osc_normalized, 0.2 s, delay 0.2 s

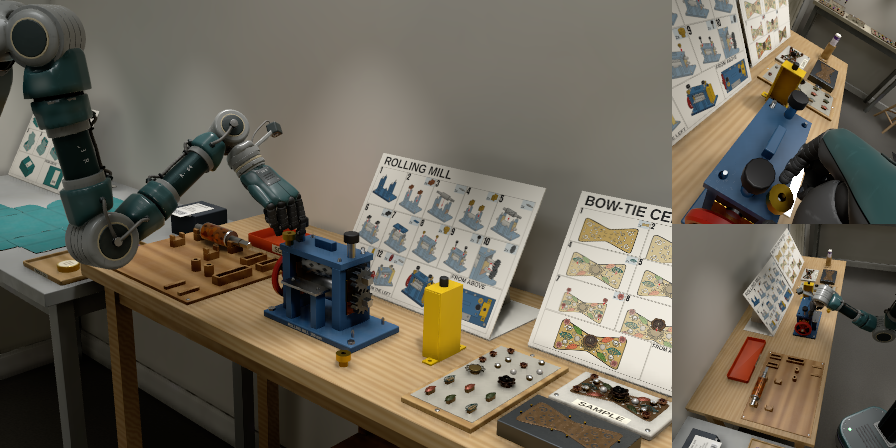R 287 -510 163, 16 -12 -98, -57 -82 0, 23, tips 15 20 124, 15 73 125, 7 43 74, -10 40 66, -21 39 59. Base. Camera -1207 -813 648, 95 13 -29, 14 -99 0

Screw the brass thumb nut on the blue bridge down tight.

[0.000, -0.003, 0.000, 0.002, 0.003, 0.224, 0.53, 0.000, 0.000, 0.000, 0.000, 0.000, 0.000, 0.000, 0.000, 0.000, 0.000, 0.000, 0.000, 0.000, 0.000, 0.000, 0.000, 0.000, 0.000]
